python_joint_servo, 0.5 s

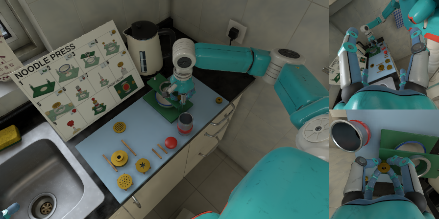R joints 39 62 -36 103 72 -97 84, 439 -367 108, -1 0 -100, 72 -70 0, 20, tips 0 -18 121, 17 0 121, 0 16 121, -17 0 121. L joints 28 42 0 109 -51 85 -120, 365 187 342, -22 -97 -14, -93 16 34, 126, tips 0 73 123, 73 0 123, 0 -73 123, -73 0 123. Torso joints 495. Base. Camera 158 40 771, 37 -41 -83, -76 -65 -1
right.servo_j([0.680, 1.075, -0.622, 1.798, 1.256, -1.701, 1.458])
right.gripper.move(0.020)
right.move_thumb(0.000, -0.018, 0.121)
right.move_index(0.017, 0.000, 0.121)
right.move_middle(0.000, 0.016, 0.121)
right.move_ring(-0.017, 0.000, 0.121)
left.servo_j([0.488, 0.732, -0.002, 1.908, -0.896, 1.478, -2.093])
left.gripper.move(0.126)
left.move_thumb(0.000, 0.073, 0.123)
left.move_index(0.073, 0.000, 0.123)
left.move_middle(0.000, -0.073, 0.123)
left.move_ring(-0.073, 0.000, 0.123)
torso.move(0.495)
base.move(0.000, 0.000, 0.000)

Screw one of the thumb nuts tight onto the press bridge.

right.servo_j([0.643, 1.029, -0.545, 1.802, 1.210, -1.757, 2.135])
right.gripper.move(0.005)
right.move_thumb(0.000, 0.000, 0.110)
right.move_index(-0.009, 0.000, 0.105)
right.move_middle(0.000, -0.010, 0.104)
right.move_ring(0.008, -0.001, 0.105)
left.servo_j([0.487, 0.732, -0.001, 1.908, -0.895, 1.479, -2.093])
